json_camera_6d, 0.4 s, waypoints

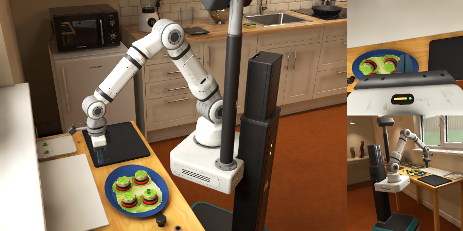R -276 170 1385, 2 89 46, -31 -43 85, 2. Base. Camera 870, -1 -89 -45
{"arm": {"position": [-0.276, 0.170, 1.385], "rotation": [-0.950, 0.157, -0.272, -0.313, -0.432, 0.846], "gripper": 0.002}, "base": [0.000, 0.000, 0.000]}

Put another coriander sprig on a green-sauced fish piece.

{"arm": {"position": [-0.183, 0.223, 1.285], "rotation": [-0.949, 0.157, -0.272, -0.314, -0.432, 0.846], "gripper": 0.000}, "base": [0.000, 0.000, 0.000]}
